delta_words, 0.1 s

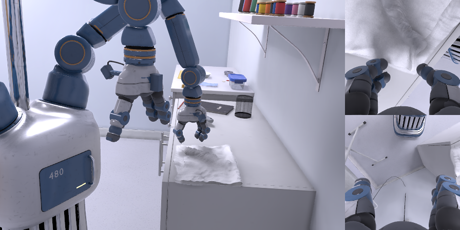R -57 216 646, 0 100 0, 55 0 84, 115, tips 0 -72 116, 15 70 117, -15 70 117. L 86 432 1164, 2 100 1, -90 2 -44, 51, tips 0 38 116, 15 -36 117, -15 -35 117. Camera 1336, 1 29 96, 100 -5 0

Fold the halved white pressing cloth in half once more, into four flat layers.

R right 0 L right 8 down 2 away 9 ccw 2 tipleft 1 open 5t500502500i500497500m500497500
